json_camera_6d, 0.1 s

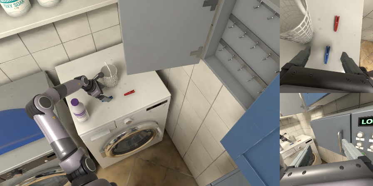R 238 659 610, 34 -76 55, 94 30 -16, 94. L -204 1 1273, 47 27 84, 44 76 -49, 94. Camera 1136, -2 -53 -85
{"right": {"position": [0.238, 0.659, 0.610], "rotation": [0.046, -0.573, -0.818, 0.939, 0.305, -0.160], "gripper": 0.094}, "left": {"position": [-0.204, 0.001, 1.273], "rotation": [0.768, -0.595, -0.237, 0.436, 0.756, -0.488], "gripper": 0.094}}

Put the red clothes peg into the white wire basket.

{"right": {"position": [0.238, 0.659, 0.609], "rotation": [0.046, -0.573, -0.818, 0.939, 0.305, -0.161], "gripper": 0.094}, "left": {"position": [-0.207, 0.002, 1.274], "rotation": [0.776, -0.591, -0.221, 0.440, 0.758, -0.481], "gripper": 0.094}}
